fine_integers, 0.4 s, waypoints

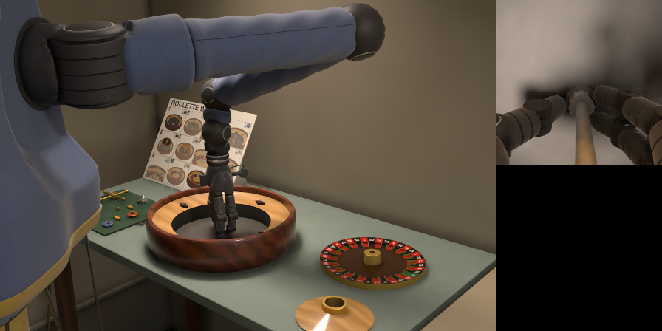R 596 -301 37, -1 -1 -100, -84 -55 2, 26, tips 0 -25 176, 15 24 177, -15 24 178. Base. Camera -903 -731 716, 93 22 -31, 22 -98 -3
59572,-30142,3681,27497,-14880,-123,2631,0,-2518,17618,1517,2353,17748,-1517,2374,17775,0,0,0

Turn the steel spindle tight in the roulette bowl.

59353,-30122,3627,31033,-3412,19,2635,0,-2464,17613,1517,2283,17737,-1517,2385,17770,-2,0,1
